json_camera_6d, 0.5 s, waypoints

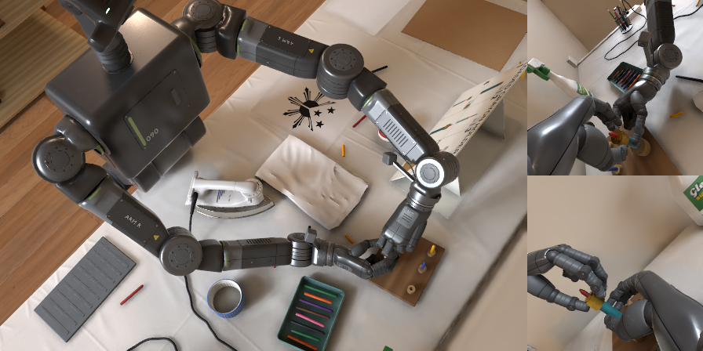R 307 173 1233, 90 -43 10, 42 76 -50, 11, tips 16 33 124, 24 59 125, 6 59 125, -10 43 56, -22 42 51. L 302 149 1193, 13 48 86, 65 -70 29, 30, tips 15 -24 124, 24 -69 125, 6 -69 125, -10 -40 63, -21 -40 57. Base. Camera 1270, -14 -49 -86
{"right": {"position": [0.307, 0.173, 1.233], "rotation": [-0.136, -0.489, -0.862, 0.421, 0.759, -0.497], "gripper": 0.011, "thumb": [0.016, 0.033, 0.124], "index": [0.024, 0.059, 0.125], "middle": [0.006, 0.059, 0.125], "ring": [-0.010, 0.043, 0.056], "little": [-0.022, 0.042, 0.051]}, "left": {"position": [0.302, 0.149, 1.193], "rotation": [-0.751, -0.519, 0.408, 0.647, -0.704, 0.293], "gripper": 0.030, "thumb": [0.015, -0.024, 0.124], "index": [0.024, -0.069, 0.125], "middle": [0.006, -0.069, 0.125], "ring": [-0.010, -0.040, 0.063], "little": [-0.021, -0.040, 0.057]}, "base": [0.000, 0.000, 0.000]}

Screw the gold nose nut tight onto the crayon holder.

{"right": {"position": [0.307, 0.172, 1.233], "rotation": [-0.136, -0.488, -0.862, 0.421, 0.759, -0.496], "gripper": 0.000, "thumb": [0.018, 0.052, 0.117], "index": [0.022, 0.050, 0.122], "middle": [0.006, 0.050, 0.122], "ring": [-0.011, 0.043, 0.056], "little": [-0.021, 0.042, 0.051]}, "left": {"position": [0.304, 0.149, 1.193], "rotation": [-0.990, 0.077, 0.116, -0.011, -0.870, 0.492], "gripper": 0.032, "thumb": [0.015, -0.023, 0.125], "index": [0.024, -0.070, 0.125], "middle": [0.006, -0.070, 0.125], "ring": [-0.010, -0.041, 0.065], "little": [-0.021, -0.040, 0.059]}, "base": [0.000, 0.000, 0.000]}
